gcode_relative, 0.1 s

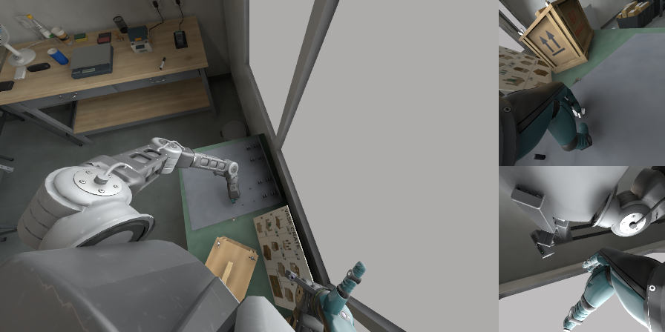R 254 -161 706, 67 20 72, -68 -23 70, 96, tips 15 -12 123, 21 106 124, 4 106 125, -13 107 122. L 274 249 14, 1 -1 -100, 56 83 0, 14, tips 17 -27 106, 17 -67 108, 7 -43 74, -10 -40 66. Base. Head 45 69. Camera 200 39 1013, 26 26 -93, 71 -71 0

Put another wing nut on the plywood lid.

T2 G91 G1 X2.0 Y3.3 Z1.7 A0.0 B0.0 C0.0 S14.4
